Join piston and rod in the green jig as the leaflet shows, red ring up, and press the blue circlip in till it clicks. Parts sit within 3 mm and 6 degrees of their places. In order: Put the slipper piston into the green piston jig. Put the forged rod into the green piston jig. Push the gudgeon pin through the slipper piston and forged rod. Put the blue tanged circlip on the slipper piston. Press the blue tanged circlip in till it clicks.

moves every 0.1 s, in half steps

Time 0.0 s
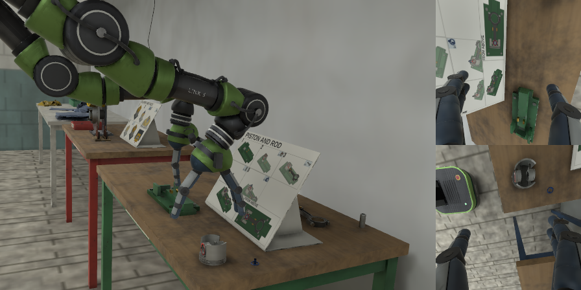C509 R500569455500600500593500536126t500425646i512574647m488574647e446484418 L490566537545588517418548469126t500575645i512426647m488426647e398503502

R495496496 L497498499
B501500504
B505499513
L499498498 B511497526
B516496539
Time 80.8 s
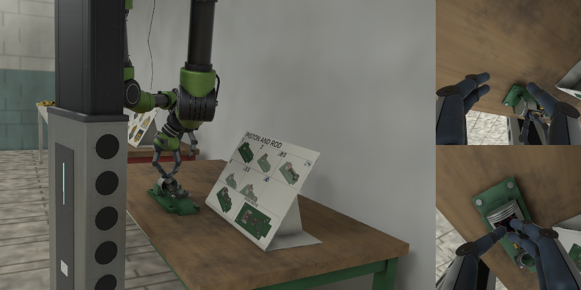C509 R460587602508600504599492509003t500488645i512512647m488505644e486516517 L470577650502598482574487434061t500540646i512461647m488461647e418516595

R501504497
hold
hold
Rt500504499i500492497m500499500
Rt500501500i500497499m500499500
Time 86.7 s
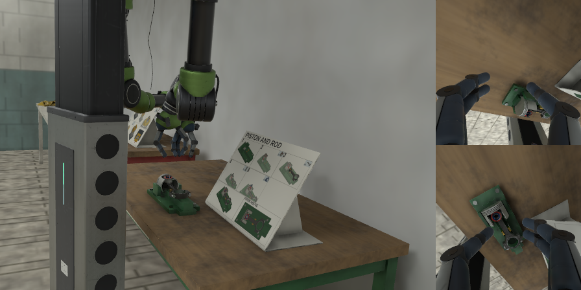C509 R464567604519598506598480508048t500466646i512531647m488532646e486516518 L470577650502598482574487434061t500540646i512461647m488461647e418516595

hold
hold
hold
hold
hold
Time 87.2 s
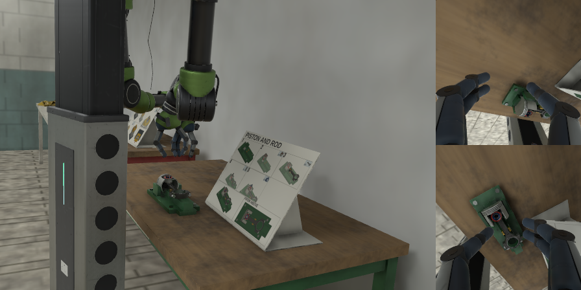C509 R464567604519598506598480508048t500466646i512531647m488532646e486516518 L470577650502598482574487434061t500540646i512461647m488461647e418516595

done
